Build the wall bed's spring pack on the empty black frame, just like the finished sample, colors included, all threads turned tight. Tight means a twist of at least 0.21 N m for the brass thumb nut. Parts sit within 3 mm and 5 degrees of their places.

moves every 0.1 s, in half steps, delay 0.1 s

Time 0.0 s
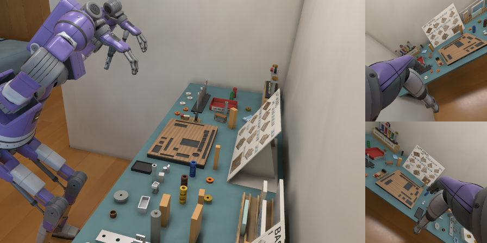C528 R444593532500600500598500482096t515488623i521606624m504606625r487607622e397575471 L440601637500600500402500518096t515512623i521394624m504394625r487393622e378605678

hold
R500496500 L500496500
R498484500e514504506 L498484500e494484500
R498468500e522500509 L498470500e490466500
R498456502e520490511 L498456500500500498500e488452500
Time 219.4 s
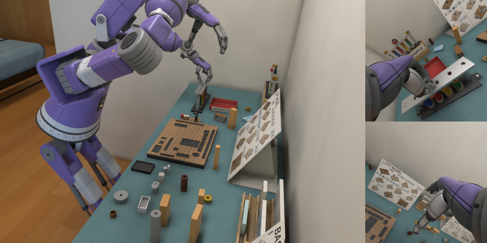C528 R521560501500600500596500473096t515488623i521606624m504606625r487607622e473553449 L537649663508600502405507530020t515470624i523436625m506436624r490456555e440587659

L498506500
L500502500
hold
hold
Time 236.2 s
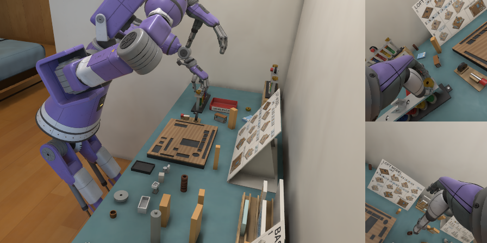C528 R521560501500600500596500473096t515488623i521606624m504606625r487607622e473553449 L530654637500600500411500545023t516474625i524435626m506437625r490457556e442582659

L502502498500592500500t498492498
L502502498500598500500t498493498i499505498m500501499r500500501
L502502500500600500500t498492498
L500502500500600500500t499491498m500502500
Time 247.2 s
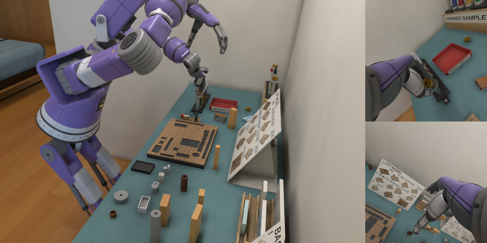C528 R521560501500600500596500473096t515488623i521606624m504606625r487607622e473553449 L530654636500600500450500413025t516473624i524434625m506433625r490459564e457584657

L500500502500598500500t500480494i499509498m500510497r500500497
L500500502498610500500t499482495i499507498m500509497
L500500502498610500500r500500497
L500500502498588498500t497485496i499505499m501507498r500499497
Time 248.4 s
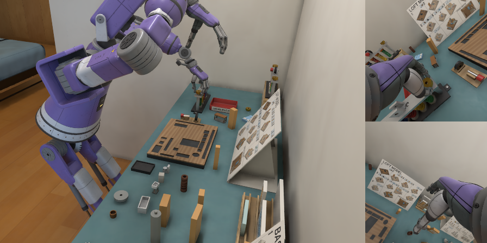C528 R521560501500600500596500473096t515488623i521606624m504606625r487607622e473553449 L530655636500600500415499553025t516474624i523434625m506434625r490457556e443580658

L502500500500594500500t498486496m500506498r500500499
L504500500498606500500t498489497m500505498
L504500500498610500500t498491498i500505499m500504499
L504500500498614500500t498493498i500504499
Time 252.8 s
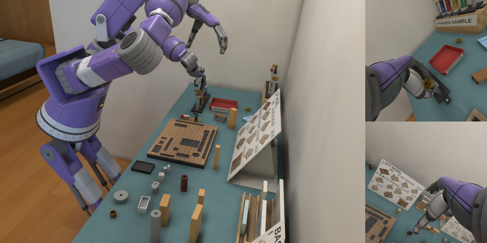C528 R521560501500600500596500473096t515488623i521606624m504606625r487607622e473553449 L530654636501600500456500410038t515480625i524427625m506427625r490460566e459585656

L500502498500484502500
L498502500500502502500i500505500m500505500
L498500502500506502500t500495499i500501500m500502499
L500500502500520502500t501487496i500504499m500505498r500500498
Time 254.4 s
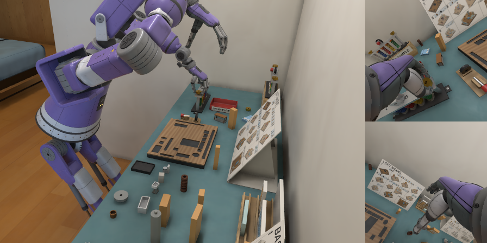C528 R521560501500600500596500473096t515488623i521606624m504606625r487607622e473552449 L529655636499600501406499535024t517473624i524434625m506434625r490458557e443571657

L504500504498552498500t497487496i499504499m500505498r500499499
L504500502498556500500t497490498i499503500m500504499r499499499
L504500502500572500500t496491498i500502499m500503499
L506500502500592500500m500504499
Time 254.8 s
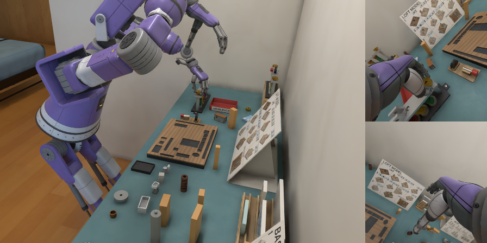C528 R521560501500600500596500473096t515488623i521606624m504606625r487607622e473552449 L529655636499600500426499567025t517473624i524433625m506433625r489457556e446580658

L506500502500606498500t496492498
L504500500498610500500t499493498m500503499
L502500498500610500500t500492498i499505499m500504499
L502500498500610500500t500491498
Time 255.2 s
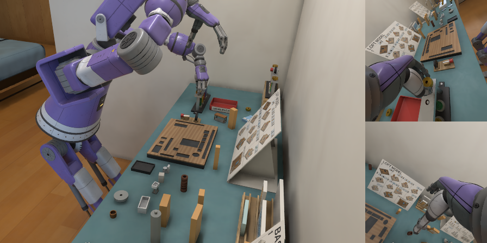C528 R521560501500600500596500473096t515488623i521606624m504606625r487607622e473552449 L530655636500600500495500600025t515472624i524432625m506433625r489457556e463587655

L502500498500610500500t500489497i499506499m500505498
L502500498500612502500
L502500500500594502500i499507499m500506498e563510464
L500500500500572500500t501490498
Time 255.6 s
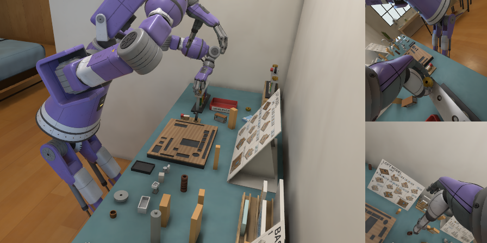C528 R521560501500600500596500473096t515488623i521606624m504606625r487607622e473553449 L530655636500600499564500577024t515472624i524433625m506434625r489457556e479591648

L500498500500542500500
L500500500502518500500t501491498i499506498m500505498
Lt500495499i499502499m500502499
L500500500500500500500t500497500m500501500r501500501
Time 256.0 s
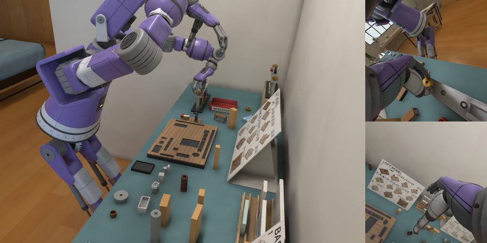C528 R521560501500600500596500473096t515488623i521606624m504606625r487607622e473553449 L530655636500600500578500563025t515472624i523432625m506433625r489457556e482591646

Lr501501503
Lt501497499
L500500500500498500500t500498500i500501500m500501500r499500500
L500500500500496500500t500500499i500499500m500500499r499499498
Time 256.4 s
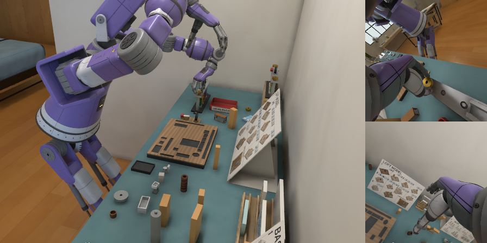C528 R521560501500600500596500473096t515488623i521606624m504606625r487607622e473553449 L530655636500600500577500564026t515473625i523432625m506433625r490458558e482591646

L500500500500494500500t500501500m500499500
L500500500500492500500t500502500i500498500m500498500
L500500500500476500500t500502500i500497500m500497500
L500500500500456500500t500505500i500495500m500495500
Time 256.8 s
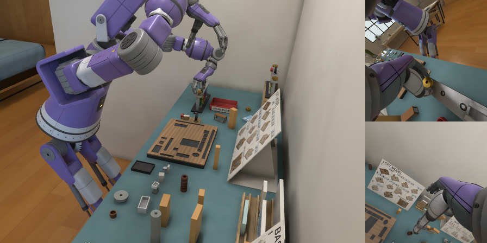C528 R521560501500600500596500473096t515488623i521606624m504606625r487607622e473553449 L530655636500600500571500570030t515475625i523430625m506431625r489457556e480591647

L500500502500430500500t500505500i500497500r501502504
L500500502500406500500i500499500r501501505
L500500500500392500500r500501505
L500498500500390500500r500501506
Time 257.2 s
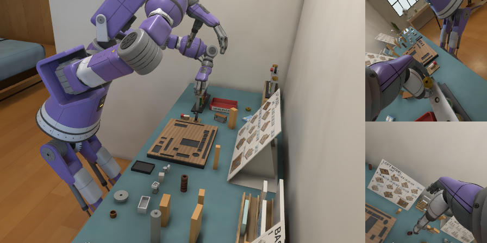C528 R521560501500600500596500473096t515488623i521606624m504606625r487607622e473553449 L530655636500600501516499599038t514479625i523427625m506427625r490458561e468589653

L500498500498390498500
L498500500498388498500r500501504
L498500500498394498500e412476517
L498498500500400498500
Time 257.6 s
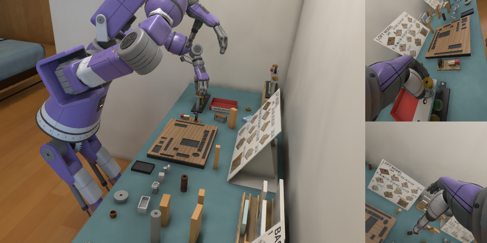C528 R521560501500600500596500473096t515488623i521606624m504606625r487607622e473552449 L530655637499600501441499581038t515480625i523427625m506427625r490460566e450583658

L500498498500414498500
L500500498500430498500
L502500498500444498500
L500500500500448500500e502454492
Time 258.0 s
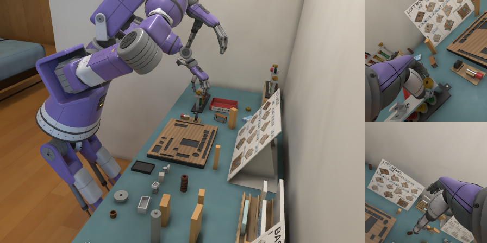C528 R521560501500600500596500473096t515488623i521606624m504606625r487607622e473552449 L530655637500600501408499540038t515480625i523427625m506427625r490460566e443576658

L500500498498450500500
L498500496498450500500
L500498498500450498500
L500500500500450500500
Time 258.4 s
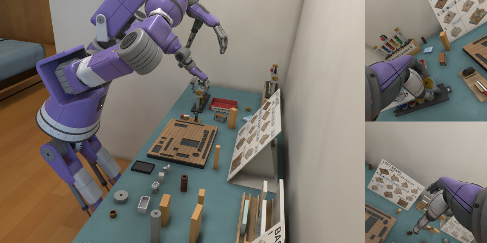C528 R521560501500600500596500473096t515488623i521606624m504606625r487607622e473553449 L530655636499600500400499504038t515480625i523427625m506427625r490460566e443571657

L502500500500448500500
L502500500500428500500
L502500500502406500500
L502500502502392500500
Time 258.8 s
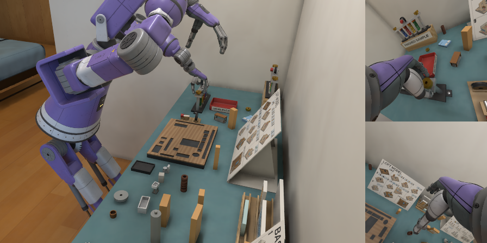C528 R521560501500600500596500473096t515488623i521606624m504606625r487607622e473553449 L530655636499600499411499455038t515480625i523427625m506427625r490460566e446576658

L502500500502390500500
L500500500502406500500
L500500498502428500500t500498500m500502500
L500500500500462502500t500494500i500504500m500505500
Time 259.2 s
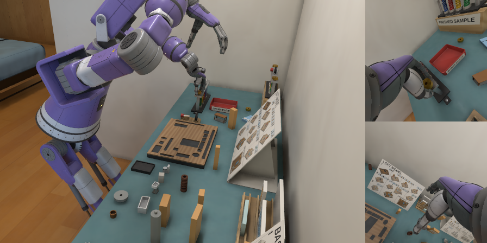C528 R521560501500600500596500473096t515488623i521606624m504606625r487607622e473553449 L530655636501600500461500408036t515479625i523427625m506428625r490460566e460584656

L498502498500488502500
L498502500500504502500t500495500i500504500m500505500
L498502500500508502500t501500500i500504500
L500500502500522500500t501494498i500501500m500502499
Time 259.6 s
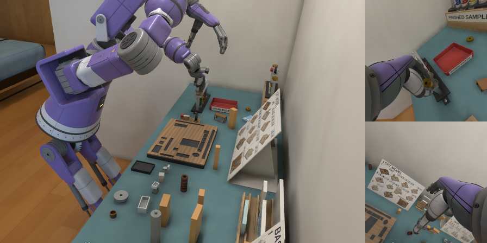C528 R521560501500600500596500473096t515488623i521606624m504606625r487607622e473553449 L530655636500600500460500408028t515475625i523432625m506433625r490460566e461585656

L500500500500542500500t501486496i500504499m500505498r500500497
L500500500500572500500t501484496i499504499m500506498
L500500502500594500500t500482495i499505498m500506497e424462512
L500500504498608500500t500481494i499505498m500508497r500500497
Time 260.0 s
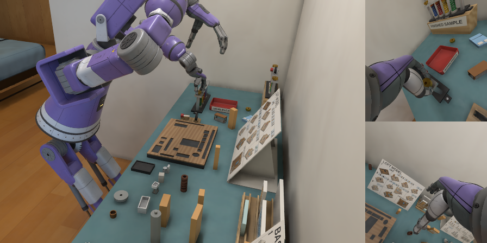C528 R521560501500600500596500473096t515488623i521606624m504606625r487607622e473553449 L530655636499600500423500437023t517473624i523435624m506434625r490460563e451579658

L500500502498606500500
L500500504500590498500t499480494i500506499m500509497r500500497
L502498504498564498500t498479494i500507499m499510497r500499497
L502498504498552498500
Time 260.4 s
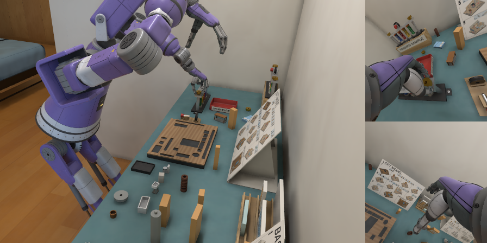C528 R521560501500600500596500473096t515488623i521606624m504606625r487607622e473553449 L529655636499600500400499495023t518472624i524435624m506434624r490460560e443571657

L502500504500548498500t498481494i499506498m499509497r500499497
L502500504500546498500t497486496i499503499m500506498
L504500506500546500500t496490498i499501500m501504499r500499498
L504500506500548500500t496493498i500501500m501503499e494536508
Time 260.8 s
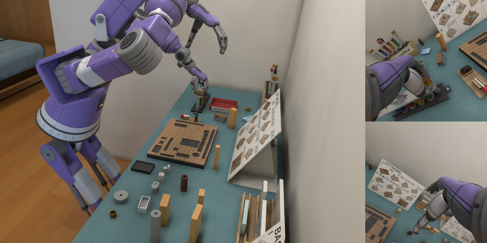C528 R521560501500600500596500473096t515488623i521606624m504606625r487607622e473552449 L529655636499600500404499528023t518472624i523434625m506434625r490458557e445568657

L504500504500550498500t495494498i500501500r500499499
L504500502498550498500t495495499i500500499m500502500
L504500502500560500500t495495499i500499500m500503499r500500501
L504500502500580500500t496493498i500501500m500504499
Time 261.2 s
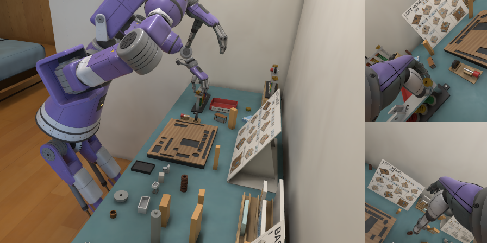C528 R521560501500600500596500473096t515488623i521606624m504606625r487607622e473553449 L529655636499600501422499562025t517473624i524433624m507433625r490458556e445577658

L504500502498598500500t496490497i500503500m499505498
L506500502498608500500t497491497r500499499
L506500500498610498500t497492498
L506500500500614498500m500506498
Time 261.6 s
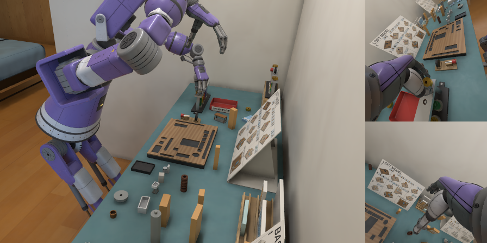C528 R521560501500600500596500473096t515488623i521606624m504606625r487607622e473553449 L529655636500600500485500599024t516472624i524433625m506433625r490457556e460586656

L506500498500612500500t497490498i499503499
L504500498500610502500
L504500498500602500500t497491498
L504500498500584500500e555508468
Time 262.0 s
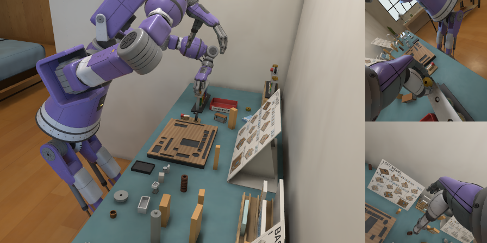C528 R521560501500600500596500473096t515488623i521606624m504606625r487607622e473552449 L530655637501600499564500577024t516472624i524433625m506433625r490457556e477592649

L504498496500558500500t497493498i500502500m500504499
L504498498502530500500t497494498m500505498
hold
Lt497495499m500504499
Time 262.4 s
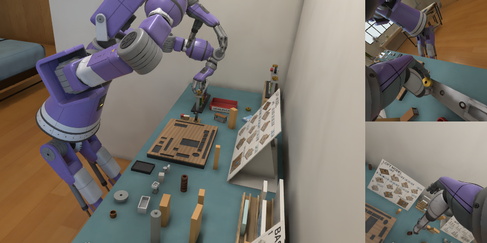C528 R521560501500600500596500473096t515488623i521606624m504606625r487607622e473552449 L530655637500600500578500563024t516472624i524433625m506432625r490457556e482592646

Lm500506498
Lt498497499i500501499m500503499
L502500496500496500500t500499500i500501500m500501500
L502500496500494500500t500501500i500499500m500499500
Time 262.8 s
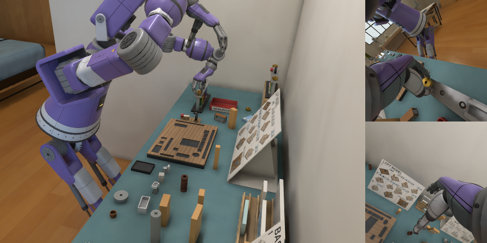C528 R521560501500600500596500473096t515488623i521606624m504606625r487607622e473552449 L530655637500600501577500564025t516473624i524433625m507432625r490457556e481592646

L502500498498492500500t500501500i500498500m500498500
L502500498498486500500t500502500i500497500m500497500
L500500500500468500500t500502500i500497500m500497500
L500500500500444500500t499505500i500496500m500497500r500501503
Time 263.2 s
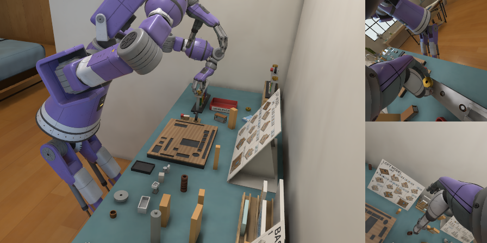C528 R521560501500600500596500473096t515488623i521606624m504606625r487607622e473552449 L530655636500600500568500573030t516475624i524430625m507429625r490457556e480592647

L500500500500416500500r500501505
L500498502500398500500m500498500r500501505
L498498502500392500500r500501505
L498498500500388498500t500501500r500501505
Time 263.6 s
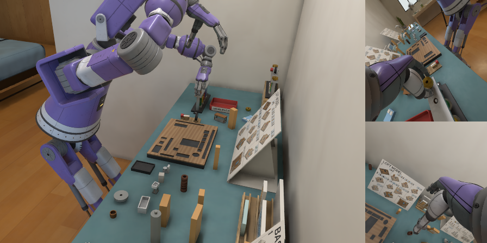C528 R521560501500600500596500473096t515488623i521606624m504606625r487607622e473552449 L530655636499600501507499600037t515479624i524427625m507427625r490458561e466588654

L500500500498388498500r500501504e403472529
L500500500498390498500r500501503
L500500500498396498500
L498500500500406500500
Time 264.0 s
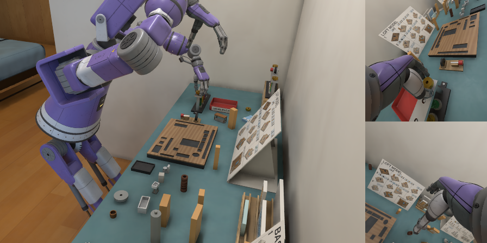C528 R521560501500600500596500473096t515488623i521606624m504606625r487607622e473553449 L530655637499600501434499576038t515479624i524427625m507426625r490460566e448581658

L498498498500422498500
L500498498500442498500
L500500500500450498500
L500500500500452500500
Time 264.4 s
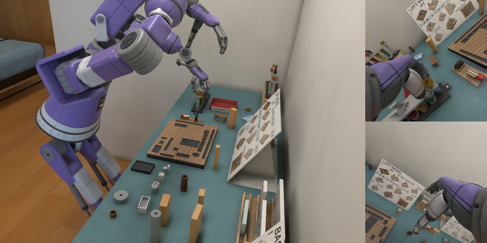C528 R521560501500600500596500473096t515488623i521606624m504606625r487607622e473553449 L530655637499600501407499537038t515479624i524427625m507426625r490460566e444573658

L500500498498452500500
L500500496498450500500e496496500
L500500498500448500500
L502498500500446498500
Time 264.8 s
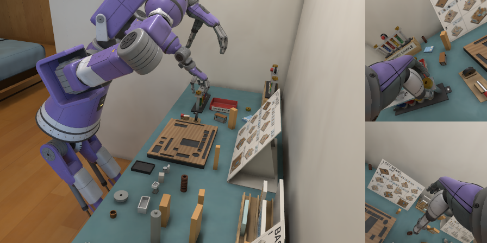C528 R521560501500600500596500473096t515488623i521606624m504606625r487607622e473552449 L530655636499600500400499502038t515479624i524427625m507426625r490460566e443571657

L500500502500440500500
L502500500502418500500
L502500500502398500500
L502500500502390498500
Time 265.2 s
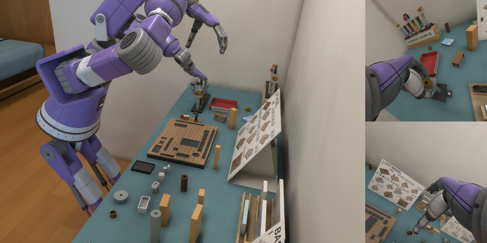C528 R521560501500600500596500473096t515488623i521606624m504606625r487607622e473552449 L530655636500600500415499448038t515479624i524427625m507426625r490460566e448577658

L500500500502394500500
L500500500500416502500
L500500500500442502500t500496500i500503500m500504500
Lt500495500i500504500m500505500
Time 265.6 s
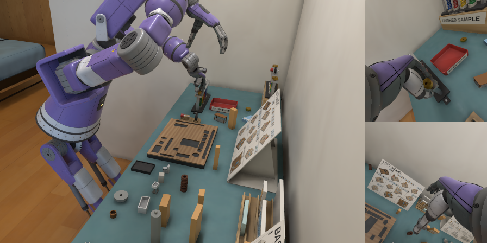C528 R521560501500600500596500473096t515488623i521606624m504606625r487607622e473552449 L530655636501600499460500408037t515479624i524427625m507427625r490460566e461584656

Lt500495500m500505500
L498502500500506502500t499500500i500504500m500504500
L500502500500514500500t500494499i499501500m500503499
L500500500500530500500t501482495i499507498m499507497r500500498
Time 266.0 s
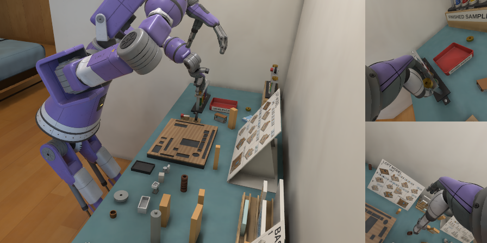C528 R521560501500600500596500473096t515488623i521606624m504606625r487607622e473552449 L530655636500600500459500409029t515476625i524432625m507433625r490460566e461584656

L500500500500554500500t502475493i498509498m499510496r500500497e454480511
L500500502500580500500t501485496i499505499m500506498
L500500502500600500500t500484496m500507498r500500497
L500500502500608500500t500483495i499505499r500500497
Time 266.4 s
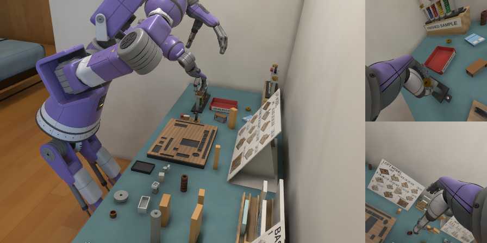C528 R521560501500600500596500473096t515488623i521606624m504606625r487607622e473552449 L530655636499600500413499451024t516473624i523434625m506434625r490460562e450578658

L500500502498604500500t500480494i499508498m500510497
L500500502498580498500t500479494i499509498r500500497
L502500502498560498500t499481495i499508498
L502500502498546498500t499483495i499507498m500508497r500499497
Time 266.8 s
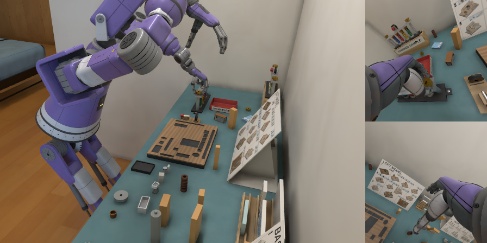C528 R521560501500600500596500473096t515488623i521606624m504606625r487607622e473552449 L530655636499600500400499499024t516473624i523434625m506434625r490460559e444571657

L500500502500544498500t498486496i500505499m500506498
L502500504500546500500t498490497i500503499m500504498r500499498
L502500504500546500500t497492498i500502500m500503499r500499498e498520504
L502500502500548498500t497493498
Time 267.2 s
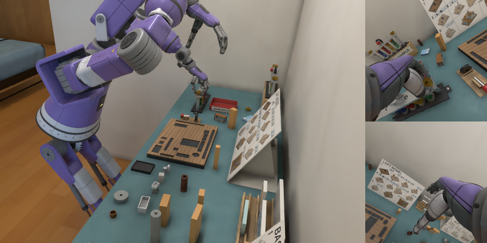C528 R521560501500600500596500473096t515488623i521606624m504606625r487607622e473553449 L530655636499600500405499530025t516473624i524434625m506434625r490458557e445569657

L502500502500548498500t497491498i499503499m500504499r500499499
L502500502500550500500i499504499r500499500
L502500502500562502500
L502500500498584500500i499505499
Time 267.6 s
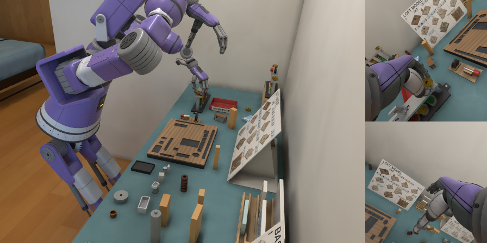C528 R521560501500600500596500473096t515488623i521606624m504606625r487607622e473553449 L530655636500600501423499563025t515473624i524433625m506434625r490457556e446578658

L504500500498604500500
L504500500498612500500
L504500500500612500500
L502500500500610500500t498493498
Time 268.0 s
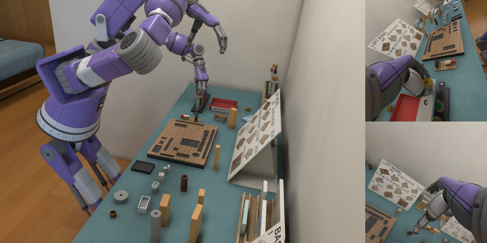C528 R521560501500600500596500473096t515488623i521606624m504606625r487607622e473553449 L530655636500600500489500599025t515473624i524433625m506434625r490457556e461586656

L502500500500612500500i499504499
L504500500500612500500m501504499
L504500500500600500500e571516462
L502500500502578502500t498492498i500506498m500506498
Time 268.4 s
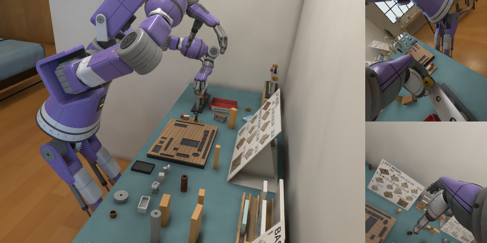C528 R521560501500600500596500473096t515488623i521606624m504606625r487607622e473552449 L530655636501600499561500579025t515472624i523432625m506433625r490457556e478592649

L502500500502552502500t498491498
L502500500t499491498
L502498500500506500500t500490498i499507499m500507498
hold
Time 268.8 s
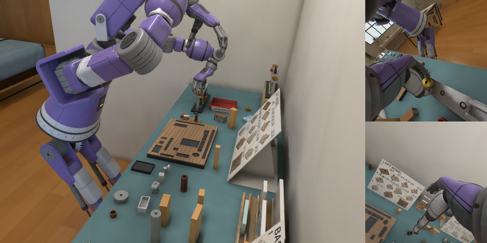C528 R521560501500600500596500473096t515488623i521606624m504606625r487607622e473552449 L530655636500600500577500563024t514472624i524433625m506433626r490457556e482592646

hold
L502500500500498500500t500495499i499503499m500504499
L502500500500494500500t500500499i500500499m500500499
L502500500500492500500t500501500i500499500m500499500
L502500500500490500500t500502500i500498500m500499500
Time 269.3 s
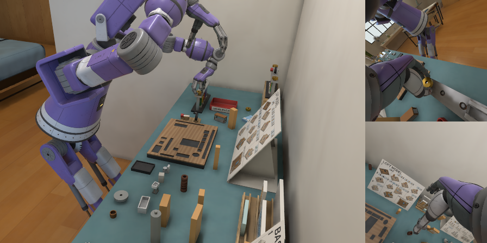C528 R521560501500600500596500473096t515488623i521606624m504606625r487607622e473552449 L530655636500600500575500566027t514473624i525431625m506432625r490457556e481592646

L500500498500474500500t500502500i500498500m500498500
L500500500500452500500t500503500i500498500m500497500
L500500500500424500500t501505500i500496500m500495500r500501504
L498500500500402500500i499498500r500502506
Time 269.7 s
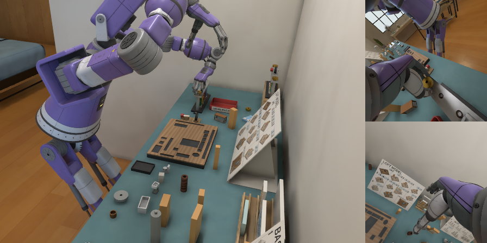C528 R521560501500600500596500473096t515488623i521606624m504606625r487607622e473552449 L530655636500600500549500587033t514476624i525429625m506428626r490457557e476591650

L498498500500394498500i499498500r500503507
L500498502500390498500t501502500r500501505
L500500500498390498500r500501504e405472531
L498500500498390500500
